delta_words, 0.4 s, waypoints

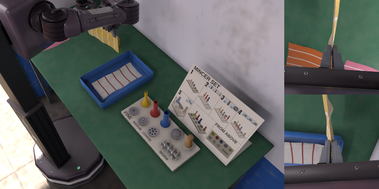R -170 1076 1239, 5 100 8, 64 -9 77, 2. L -340 1077 1377, 7 100 7, -64 10 -76, 2. Base. Camera 1267, -1 80 60, 100 1 0

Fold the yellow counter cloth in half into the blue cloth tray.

R right 25 up 5 near 25 tipnear 3 ccw 12 tipleft 2 L left 1 up 4 near 60 tipnear 3 ccw 12 tipleft 3 open 1 B500500500
